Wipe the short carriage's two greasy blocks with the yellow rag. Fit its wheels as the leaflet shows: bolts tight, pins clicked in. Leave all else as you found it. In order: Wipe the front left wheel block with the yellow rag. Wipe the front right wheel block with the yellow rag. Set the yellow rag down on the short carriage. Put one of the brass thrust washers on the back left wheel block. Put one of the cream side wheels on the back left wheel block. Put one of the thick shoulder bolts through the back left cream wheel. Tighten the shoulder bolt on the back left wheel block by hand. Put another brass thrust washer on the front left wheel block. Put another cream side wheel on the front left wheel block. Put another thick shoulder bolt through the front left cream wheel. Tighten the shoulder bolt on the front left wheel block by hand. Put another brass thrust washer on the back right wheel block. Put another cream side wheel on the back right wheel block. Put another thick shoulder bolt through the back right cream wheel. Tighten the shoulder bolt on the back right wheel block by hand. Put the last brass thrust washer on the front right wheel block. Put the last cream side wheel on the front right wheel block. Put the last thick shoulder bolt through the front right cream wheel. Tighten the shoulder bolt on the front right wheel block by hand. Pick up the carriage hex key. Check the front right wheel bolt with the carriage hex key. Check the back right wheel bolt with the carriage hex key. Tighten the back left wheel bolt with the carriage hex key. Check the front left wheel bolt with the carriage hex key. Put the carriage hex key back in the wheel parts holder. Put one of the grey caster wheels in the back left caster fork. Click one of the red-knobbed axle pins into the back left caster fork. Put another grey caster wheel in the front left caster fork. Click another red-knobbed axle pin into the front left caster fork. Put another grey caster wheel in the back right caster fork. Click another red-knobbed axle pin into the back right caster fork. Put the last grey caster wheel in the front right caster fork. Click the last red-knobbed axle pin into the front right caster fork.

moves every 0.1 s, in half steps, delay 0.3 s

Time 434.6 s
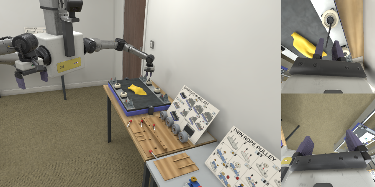C528 R388598451500600500446500416094e311574460 L536685709502600509597500475027e458613719

L502500488 B487509493
L502500490500498500500 B488508493
L503500492500498500500 B488507493
L502502490500496500500 B489507494
L502500490 B489508494
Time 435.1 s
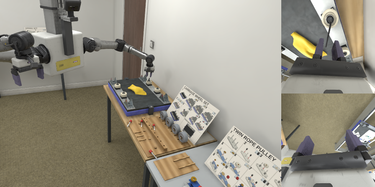C528 R381598458500600500444500417094e304574469 L536685708502600509597500474027e459616723

L503498492500498500500 B489507494
L501500492 B489506494
L499502492500498500500 B491506495
L503500492 B491506495
L505498495498498500500 B491505495
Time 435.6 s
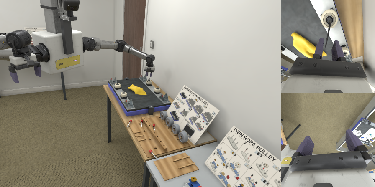C528 R375598464500600500442500419094e297574477 L536685708502600509597500474027e459618727

L499502494 B492504495
L499502494500498500500 B493504496
L503498492 B494504497
L503498496500498500500 B494504497
L501500496 B494503497
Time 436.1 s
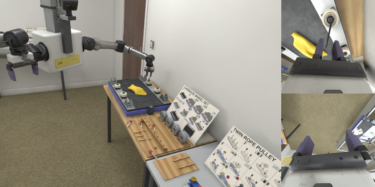C528 R369598469500600500440500420094e293574484 L535685708502600508597500474027e459620729

B495503497
L501500496 B496503498
L504498499500498500500 B497502498
L500500498 B497501498
hold
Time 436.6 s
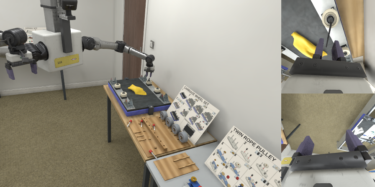C528 R366598472500600500439500420094e290574488 L536685708502600508597500474027e459621731

B499501499
hold
hold
hold
hold
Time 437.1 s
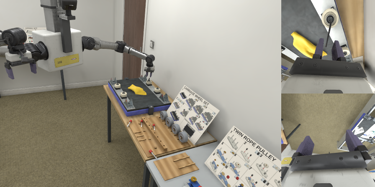C528 R365598473500600500439500421094e288574490 L536685708502600508597500475027e460621731

hold
hold
hold
L499516496500500500491
L495532493
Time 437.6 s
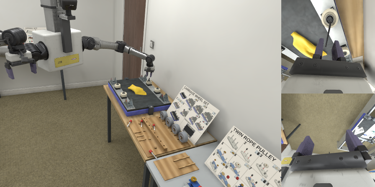C528 R365598473500600500439500421094e288574490 L536685708502600508597500474027e460621731

L494546491
L495548493
L497538495
L498520498500498500500
L500508500
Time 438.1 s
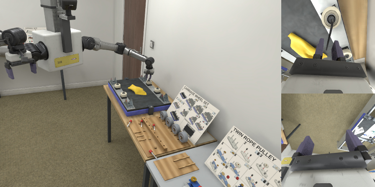C528 R365598473500600500439500421094e288574490 L535692707502600508597500475021e459625730

hold
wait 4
L500500502
hold
hold
hold
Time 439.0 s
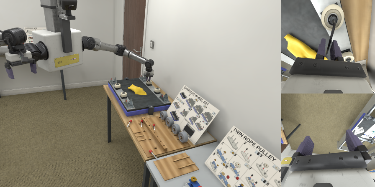C528 R365598473500600500439500421094e288574490 L535696706502600508597500475018e459629729

L500500500500500500482
hold
hold
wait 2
L500500500
hold
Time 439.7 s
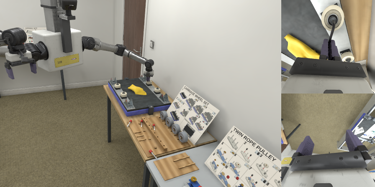C528 R365598473500600500439500421094e288574490 L535696706502600508597500475005e459629729

hold
L500500500498500500500
L500498500
L500496502494502501500
L500494502489502504500
L497492504489508504500
L491496504494516501500
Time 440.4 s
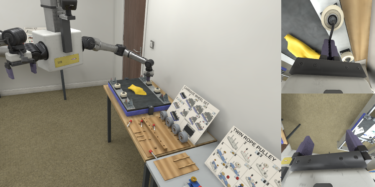C528 R365598473500600500439500421094e288574490 L535696707502600507597500475004e459629729

L489498504498524500500
L487500506500526502500
L489500504500524502500
L489500504500522500500
L491500503500514500500
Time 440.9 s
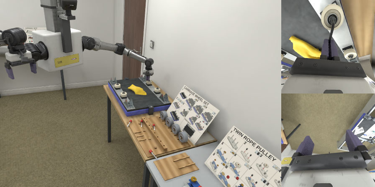C528 R365598473500600500439500421094e288574490 L533695707501600500593499464004e458626731

L496500501500506500500
hold
hold
L495502503500508502500
L491502506502518500500
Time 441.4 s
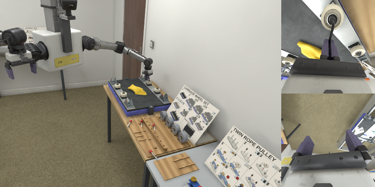C528 R365598473500600500439500421094e288574490 L531695708500600500586499449004e457624733

L488502508502526500500
L488502510500528502500
L488502510500528502500
L488502510500528500500
L490502512500528500500
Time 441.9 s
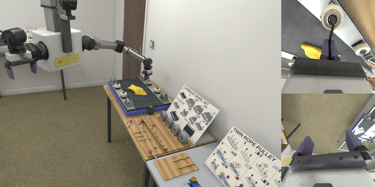C528 R365598473500600500439500421094e288574490 L530695709501600500579500439004e457621734

L490502512500528502500
L490502512502528502500
L489502514502530500500
L489502514500530500500e497484506
L491502517500530502500e488504508
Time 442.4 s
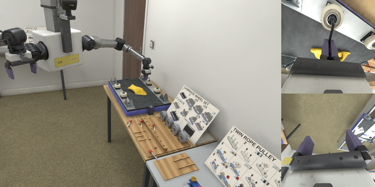C528 R365598473500600500439500421094e288574490 L528695712501600500560499420004e456615736

L491502515502528502500e486510508
L493502515502524502500e489506506
L494500511502516502500e495502503
Le498500502
hold
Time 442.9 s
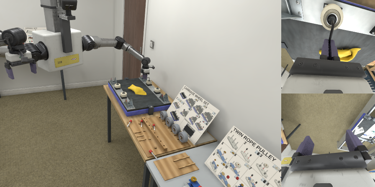C528 R365598473500600500439500421094e288574490 L526695715501600500538499408004e455613737

hold
L494502509502512500500
L494502513502518500500
L494500511502514502500
hold
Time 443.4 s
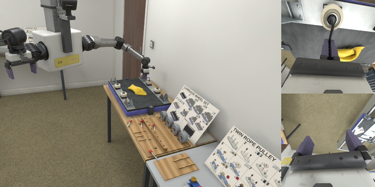C528 R365598473500600500439500421094e288574490 L526695715500600500533499406004e455614738

hold
L496502509502510500500
L496502511502516500500
hold
hold
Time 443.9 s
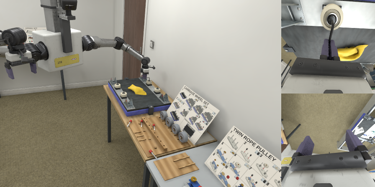C528 R365598473500600500439500421094e288574490 L525695716500600500526499403004e454615738

hold
L497500506502494502500
L498500500502482502500
L499502496502478500500
L501502492502474500500
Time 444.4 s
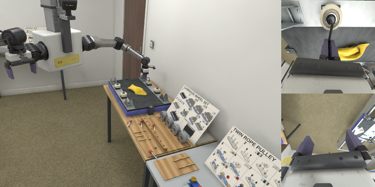C528 R365598473500600500439500421094e288574490 L525695716501600499523499403005e453615738

L501500494500480502500
L498500500500492502500e509492496
L498500502
hold
hold
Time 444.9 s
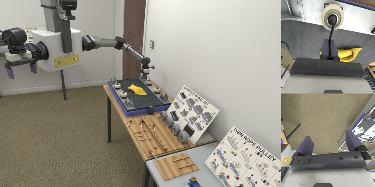C528 R365598473500600500439500421094e288574490 L526695715500600499539499408004e455614737

L498494502
L500486500
L500472500
L500458500
L500454502
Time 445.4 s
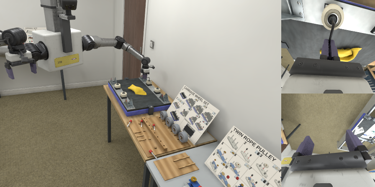C528 R365598473500600500439500421094e288574490 L526695715501600500539500408004e455613737

L500460502
L500476502
hold
hold
hold
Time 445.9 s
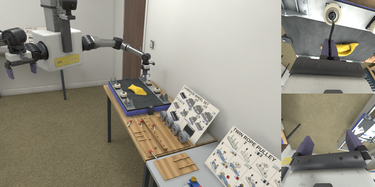C528 R365598473500600500439500421094e288574490 L525685715500600500540500408004e451616740

hold
hold
L500500498
hold
L500500498
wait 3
Le496520499
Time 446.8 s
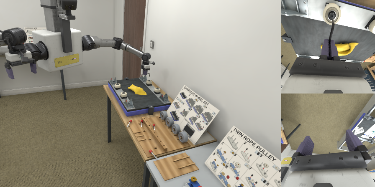C528 R365598473500600500439500421094e288574490 L526684715500600500540500408004e451616740

Le490538498
Le491544496
Le489548494
Le487552492
Le490552488
Le494538489
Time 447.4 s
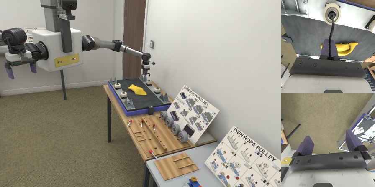C528 R365598473500600500439500421094e288574490 L526684715500600500540500408004e449622740

hold
hold
hold
hold
hold
